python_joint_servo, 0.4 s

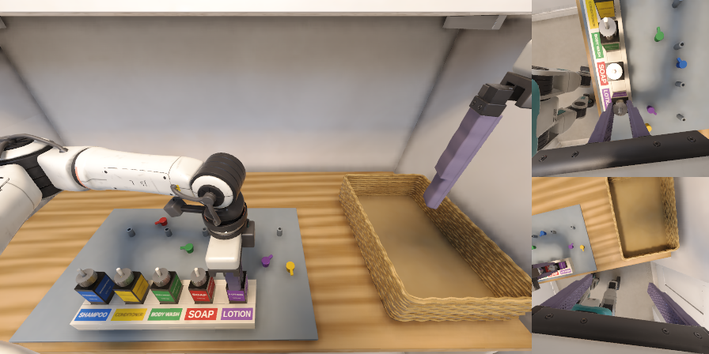R joints 140 36 -112 97 -50 96 -125, 405 -173 393, 0 0 -100, 0 -100 0, 128. L joints 84 48 -87 128 -94 91 -169, 340 167 133, -1 0 -100, 94 35 -1, 29. Torso joints 405. Base. Head 20 37. Camera 152 30 568, 75 27 -60, 34 -94 0
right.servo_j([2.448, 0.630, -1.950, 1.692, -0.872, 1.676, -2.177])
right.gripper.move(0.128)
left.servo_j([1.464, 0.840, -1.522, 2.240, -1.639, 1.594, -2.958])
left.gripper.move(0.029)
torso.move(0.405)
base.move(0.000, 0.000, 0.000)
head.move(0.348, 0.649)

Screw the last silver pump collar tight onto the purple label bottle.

left.servo_j([1.465, 0.840, -1.522, 2.241, -1.638, 1.594, -2.974])
left.gripper.move(0.046)
